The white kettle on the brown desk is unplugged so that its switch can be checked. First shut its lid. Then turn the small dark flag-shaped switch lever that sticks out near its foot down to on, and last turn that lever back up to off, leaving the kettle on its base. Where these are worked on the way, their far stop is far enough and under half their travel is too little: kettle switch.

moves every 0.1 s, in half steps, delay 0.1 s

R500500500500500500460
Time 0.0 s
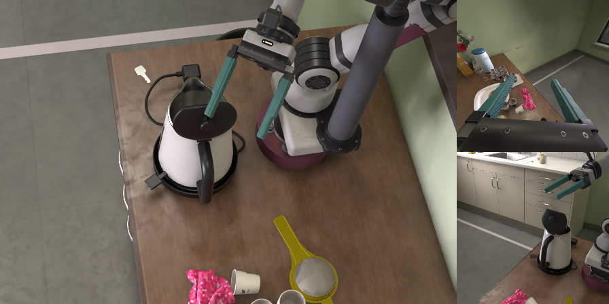C563 R520762391462539416412512545080

R499506497503498497460
R495518491510492491460
R492536483518486484460
R489554480525482474460
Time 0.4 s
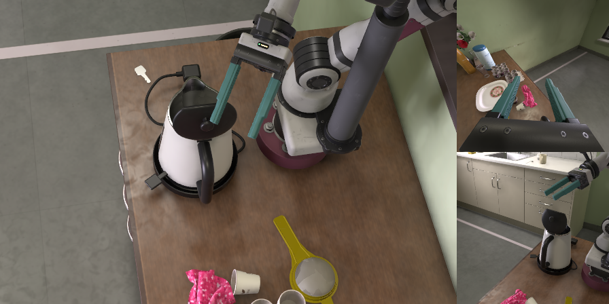C563 R519765390467545417411514542047

R486566483526478466460
R482572492525474458500
R483570510523476458500
R483562530522482459500
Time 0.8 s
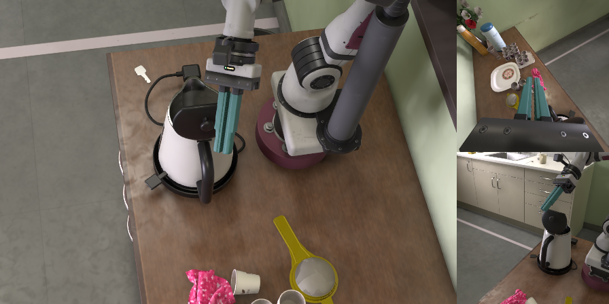C563 R516779387496565424410531531000

R484548541517488466500
R487536545511494474500
R492524538505498483500
R494516528502500490500
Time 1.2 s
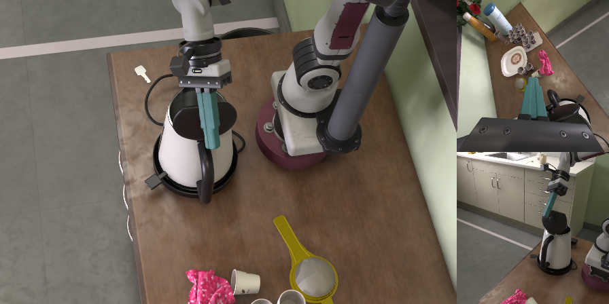C563 R513788395517571431417548528000

R497508516502500495500
R499504506
hold
hold
